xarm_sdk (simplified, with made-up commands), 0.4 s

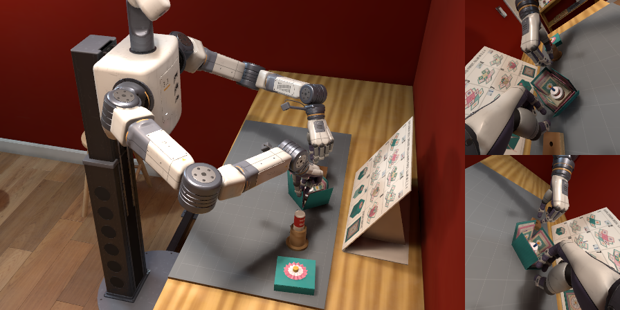R 566 -44 108, 0 0 -100, 42 91 0, 12, tips 15 33 125, 23 60 125, 6 60 125, -10 41 66, -21 39 59. L 580 142 107, 1 0 -100, -42 91 0, 4, tips 15 -33 124, 16 -60 125, 6 -44 74, -10 -40 66, -21 -39 59. Base. Camera 676 -1386 1123, -20 81 -55, 97 25 1
right.set_servo_cartesian([565.7, -44.5, 108.1, 179.9, -0.1, 154.9])
right.set_gripper_position(109)
right.move_thumb(15.2, 32.7, 124.6)
right.move_index(23.5, 60.0, 125.4)
right.move_middle(6.3, 60.0, 125.0)
right.move_ring(-9.9, 40.6, 65.7)
right.move_little(-21.2, 38.9, 59.3)
left.set_servo_cartesian([579.8, 142.1, 107.2, -180.0, 0.5, -155.1])
left.set_gripper_position(32)
left.move_thumb(14.8, -33.3, 124.0)
left.move_index(15.5, -60.2, 125.3)
left.move_middle(6.4, -43.7, 74.1)
left.move_ring(-9.6, -40.4, 66.2)
left.move_little(-21.4, -39.3, 59.3)
base.move(0.0, 0.0, 0.0)

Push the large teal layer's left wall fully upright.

right.set_servo_cartesian([631.0, -51.1, 107.7, 179.9, -0.1, 154.9])
right.set_gripper_position(107)
right.move_thumb(15.2, 32.9, 124.6)
right.move_index(24.0, 59.8, 125.9)
right.move_middle(6.3, 60.4, 124.8)
right.move_ring(-9.9, 41.3, 65.5)
right.move_little(-21.0, 38.9, 59.4)
left.set_servo_cartesian([527.3, 150.4, 105.9, -180.0, 0.3, -155.2])
left.set_gripper_position(34)
left.move_thumb(14.5, -33.6, 124.2)
left.move_index(15.2, -60.4, 125.4)
left.move_middle(6.2, -43.8, 73.3)
left.move_ring(-10.4, -40.3, 66.0)
left.move_little(-21.5, -39.3, 59.8)
base.move(0.0, -0.2, 0.0)
